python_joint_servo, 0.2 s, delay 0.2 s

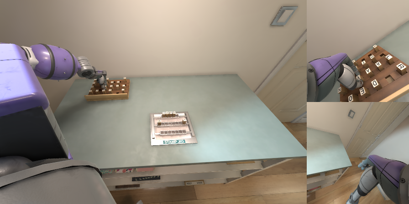R joints 18 121 17 131 86 -52 60, 441 -261 317, 0 0 -100, 100 0 0, 96, tips 15 -12 123, 21 106 124, 4 106 125, -13 107 122. L joints 102 101 -112 86 56 -29 63, 325 674 49, 0 0 -100, -65 -76 0, 3, tips 15 -33 124, 16 -58 126, 7 -43 74, -10 -41 65. Torso joints 426. Base. Head 46 47. Camera 143 57 527, 47 49 -74, 72 -69 0
right.servo_j([0.318, 2.108, 0.298, 2.294, 1.495, -0.909, 1.041])
right.gripper.move(0.096)
right.move_thumb(0.015, -0.012, 0.123)
right.move_index(0.021, 0.106, 0.124)
right.move_middle(0.004, 0.106, 0.125)
right.move_ring(-0.013, 0.107, 0.122)
left.servo_j([1.787, 1.769, -1.949, 1.498, 0.971, -0.500, 1.103])
left.gripper.move(0.003)
left.move_thumb(0.015, -0.033, 0.124)
left.move_index(0.016, -0.058, 0.126)
left.move_middle(0.007, -0.043, 0.074)
left.move_ring(-0.010, -0.041, 0.065)
torso.move(0.426)
base.move(0.000, 0.000, 0.000)
head.move(0.804, 0.828)

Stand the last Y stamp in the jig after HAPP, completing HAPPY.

right.servo_j([0.320, 2.107, 0.297, 2.294, 1.495, -0.910, 1.040])
left.servo_j([1.788, 1.793, -1.909, 1.521, 0.997, -0.533, 1.060])
left.gripper.move(0.000)
left.move_thumb(0.015, -0.042, 0.122)
left.move_index(0.017, -0.050, 0.123)
left.move_middle(0.007, -0.044, 0.068)
left.move_ring(-0.010, -0.041, 0.061)
head.move(0.802, 0.828)
